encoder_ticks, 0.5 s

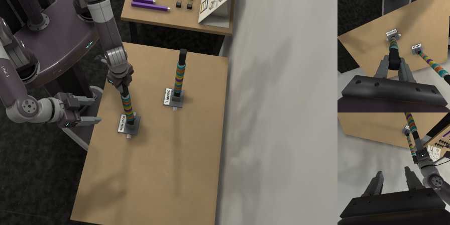R joints 21 11 -2 112 -128 -63 71, 452 -170 666, 33 62 -71, -88 47 0, 60. L joints -28 14 25 102 -1 39 28, 382 22 469, 0 1 -100, 1 100 1, 29. Torso joints 906. Base. Camera 845 -329 1568, -21 32 -93, 78 63 4
2284,2171,2031,3324,587,1326,2857,60,1733,2210,2337,3209,2038,2486,2364,29,906,0,0,2048

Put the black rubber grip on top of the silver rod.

2284,2171,2030,3324,586,1325,2857,60,1738,2212,2340,3206,2054,2486,1624,18,906,0,0,2048
